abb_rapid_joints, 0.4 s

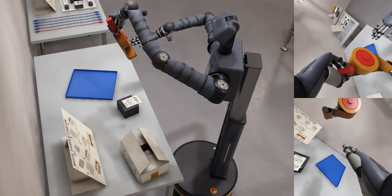R joints 41 78 -44 122 58 -36 27, 540 -274 339, 37 17 -91, 83 38 41, 30, tips 56 103 75, 27 144 97, 4 153 102, -18 145 97, -40 124 84. L joints 112 -1 -65 43 74 -84 -16, 663 -33 622, 29 24 -93, -58 81 3, 15, tips 18 -28 124, 27 -58 124, 4 -59 124, -11 -45 112, -22 -47 105. Torso joints 792. Base. Camera 251 1448 1648, 10 -69 -71, -99 -17 2
T_ROB_R: MoveAbsJ [41.4,77.6,-43.5,122.0,57.6,-35.9,27.4], vmax, fine, tool0;
T_ROB_R: g_MoveTo 30.1;
T_ROB_R: Set_thumb [55.7,103.5,74.6];
T_ROB_R: Set_index [26.9,143.8,96.9];
T_ROB_R: Set_middle [4.0,153.3,101.7];
T_ROB_R: Set_ring [-17.7,144.5,97.4];
T_ROB_R: Set_little [-39.7,124.2,83.9];
T_ROB_L: MoveAbsJ [112.4,-1.4,-64.9,43.3,74.4,-84.3,-16.3], vmax, fine, tool0;
T_ROB_L: g_MoveTo 15.4;
T_ROB_L: Set_thumb [18.1,-27.9,124.4];
T_ROB_L: Set_index [27.4,-57.8,124.4];
T_ROB_L: Set_middle [4.0,-58.9,123.6];
T_ROB_L: Set_ring [-11.4,-45.1,112.1];
T_ROB_L: Set_little [-22.3,-46.5,105.0];
Set_torso [791.6];
Set_base [0.0,0.0,0.0];

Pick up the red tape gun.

T_ROB_R: MoveAbsJ [41.4,77.6,-43.5,122.1,57.4,-35.9,27.5], vmax, fine, tool0;
T_ROB_R: g_MoveTo 30.0;
T_ROB_R: Set_index [26.9,142.9,96.6];
T_ROB_R: Set_middle [3.9,153.3,101.7];
T_ROB_R: Set_ring [-17.0,144.2,97.9];
T_ROB_R: Set_little [-39.7,124.4,84.0];
T_ROB_L: MoveAbsJ [117.3,-0.4,-63.0,51.7,82.4,-83.4,-29.7], vmax, fine, tool0;
T_ROB_L: g_MoveTo 0.7;
T_ROB_L: Set_thumb [17.8,-65.1,108.3];
T_ROB_L: Set_index [20.0,-38.1,115.4];
T_ROB_L: Set_middle [4.2,-54.2,121.7];
T_ROB_L: Set_ring [-9.7,-35.8,104.4];
T_ROB_L: Set_little [-21.1,-45.6,104.6];
Set_base [-0.1,0.0,0.0];
